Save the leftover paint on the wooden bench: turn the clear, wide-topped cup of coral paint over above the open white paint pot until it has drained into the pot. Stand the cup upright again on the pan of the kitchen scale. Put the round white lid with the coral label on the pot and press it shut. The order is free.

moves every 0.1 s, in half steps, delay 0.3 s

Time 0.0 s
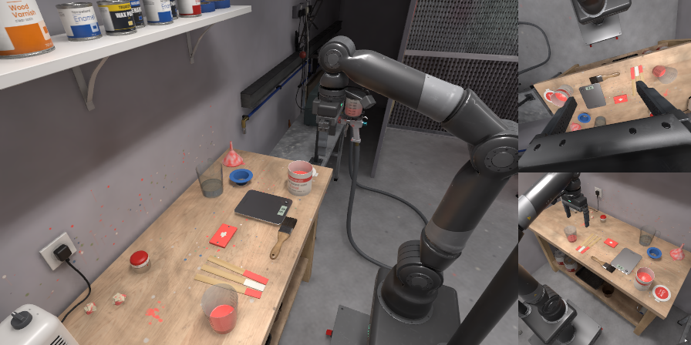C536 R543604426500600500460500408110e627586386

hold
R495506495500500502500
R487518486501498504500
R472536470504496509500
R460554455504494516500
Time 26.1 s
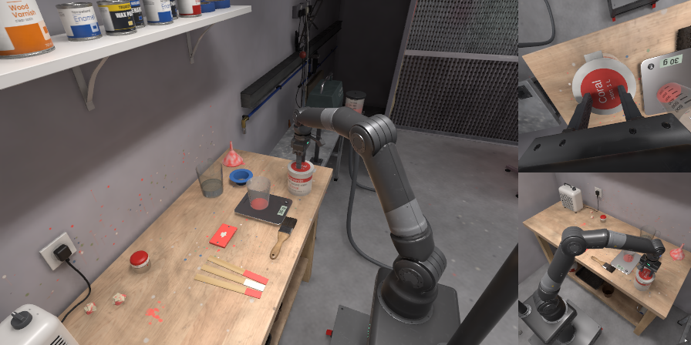C536 R541687524500600500459500409048e578603434

R502512500
R500512500
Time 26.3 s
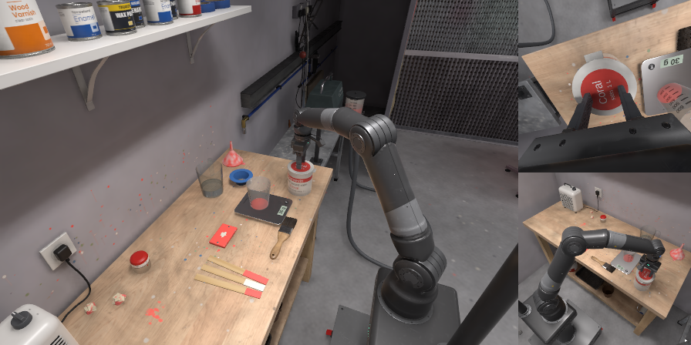C536 R541688524500600500459500409048e577603434

R500514500
R500518500
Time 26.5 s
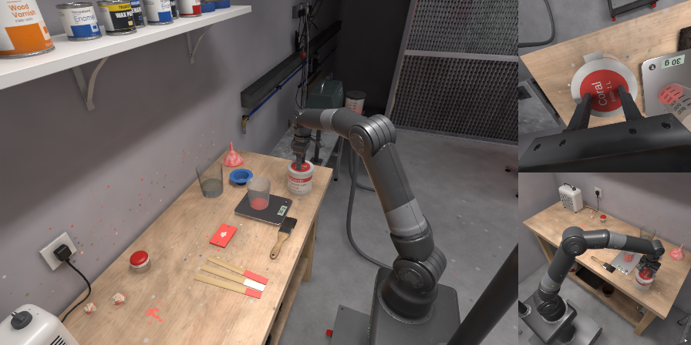C536 R541690524500600500459500409048e577603434

R500522500
R500528500
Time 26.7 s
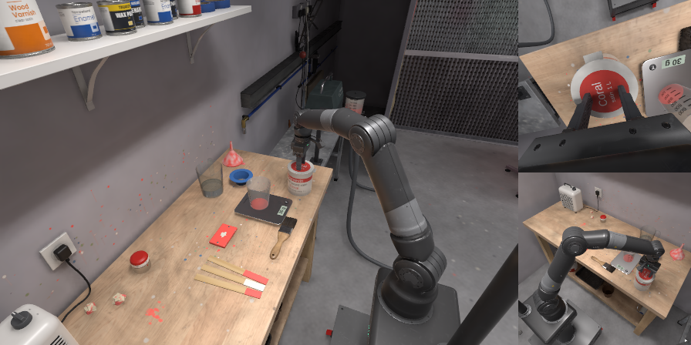C536 R541690524500600500459500409048e577603434

R500532500
R500536500
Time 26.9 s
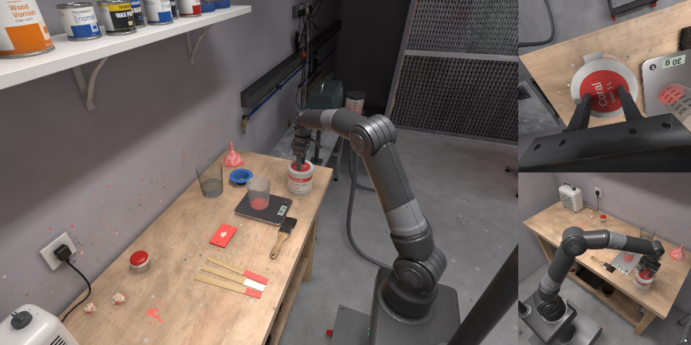C536 R541690524500600500459500409048e577603434

R500540500
R500546500
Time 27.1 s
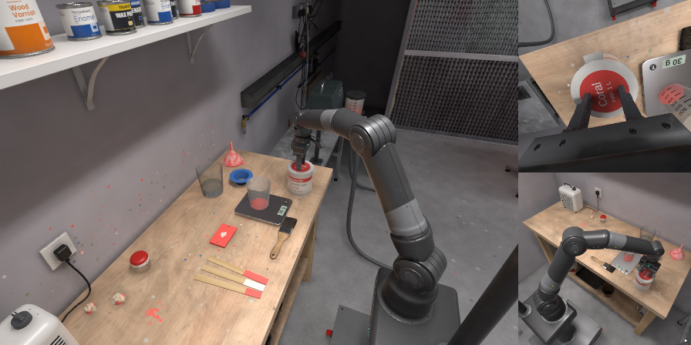C536 R541690524500600500459500409048e577603434

R500500500
hold
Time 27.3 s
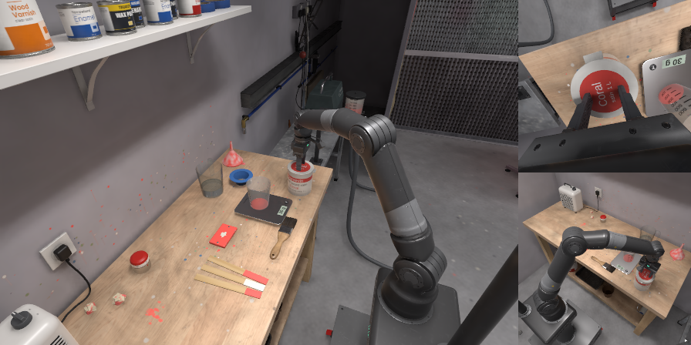C536 R541690524500600500459500409048e577603434

hold
hold
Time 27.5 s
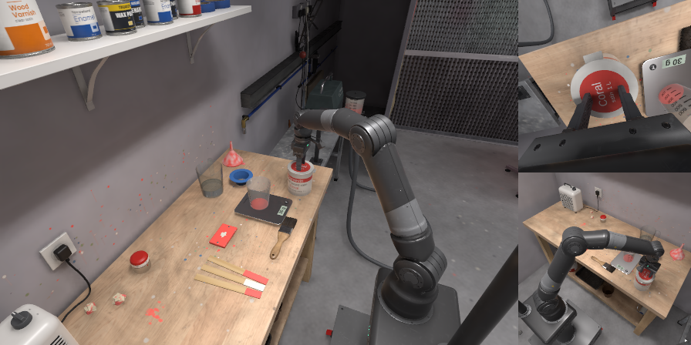C536 R541690524500600500459500409048e577603434

hold
hold
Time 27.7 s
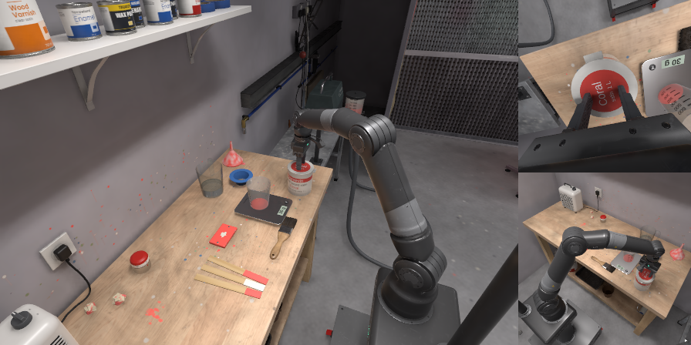C536 R541690524500600500459500409048e577603434

R500488500
R500472500500500500540
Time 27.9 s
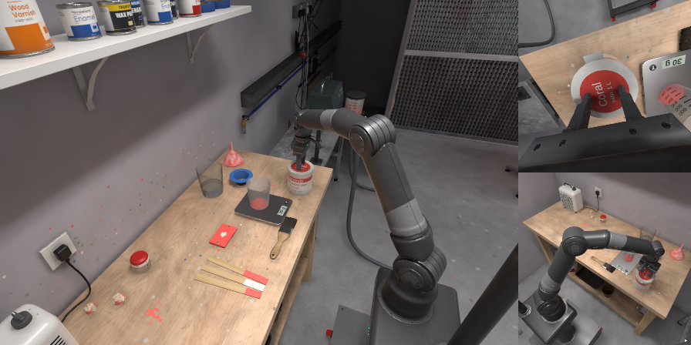C536 R541690524500600500459500409048e577603434

R501444496500500500540
R504426491500500500540
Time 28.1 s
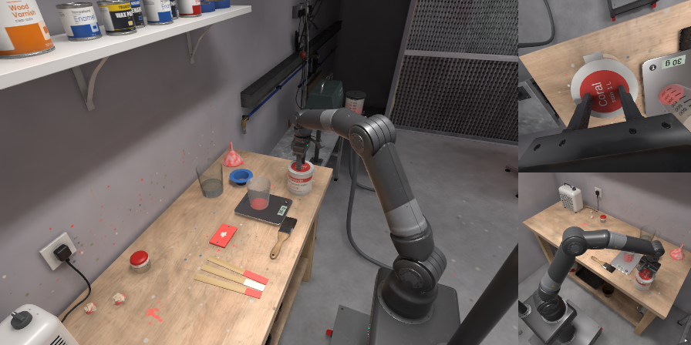C536 R541690524500600500459500409048e577603434

R514408477502500500540
R521402464500500500540
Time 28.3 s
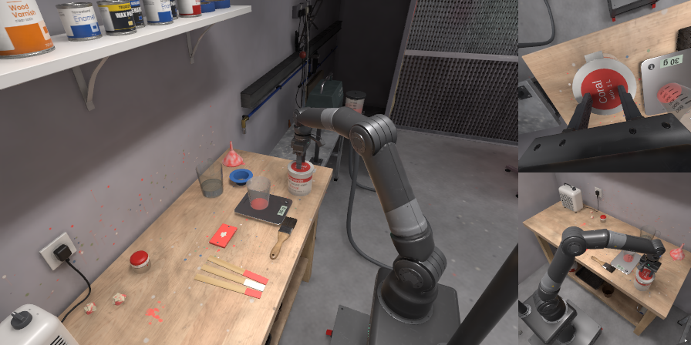C536 R541687524500600500459500409048e578603434

R525408459500500500540
R522424462500500500540
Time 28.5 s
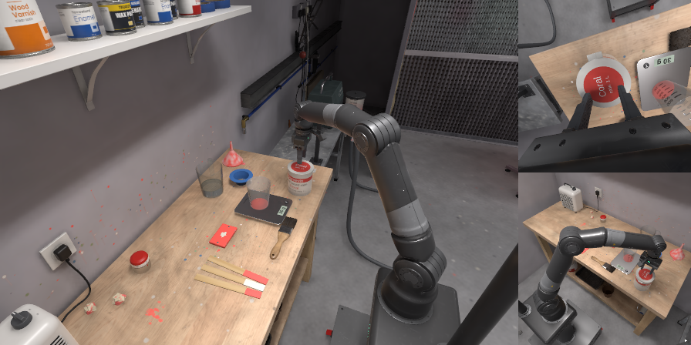C536 R542676522500600500459500409053e581600431

R518444469500500500539
R511464480
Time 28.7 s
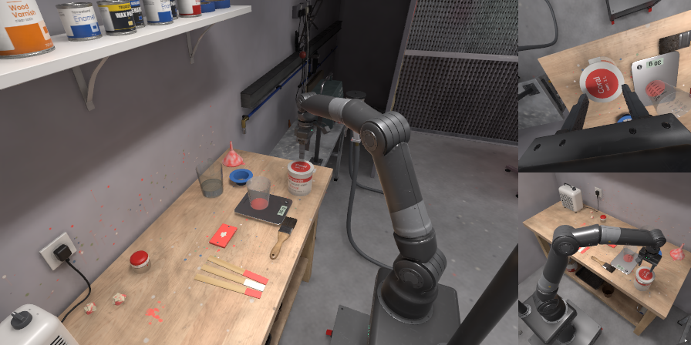C536 R544668519500600500459500409067e583598428

R504482491
hold
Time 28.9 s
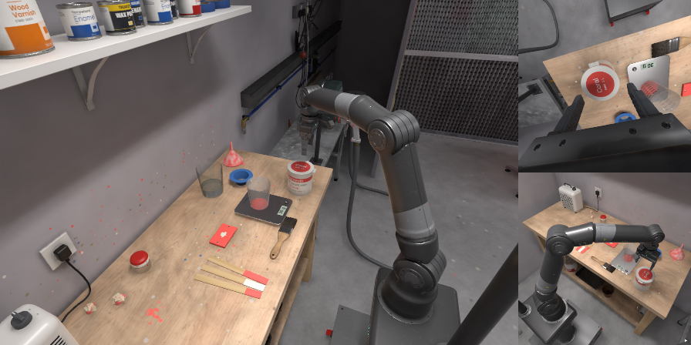C536 R547660515500600501459501409089e588594422

hold
hold
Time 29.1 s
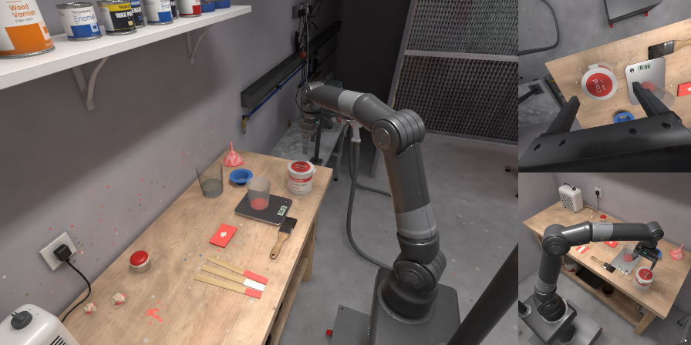C536 R547658514500600500459500409107e589594421

hold
hold
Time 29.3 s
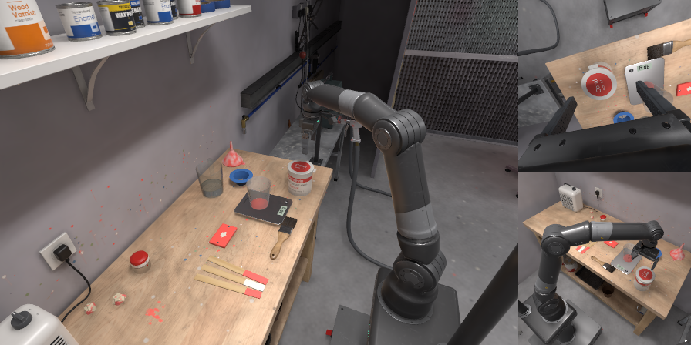C536 R547658514500600500459500409110e589594421

hold
hold
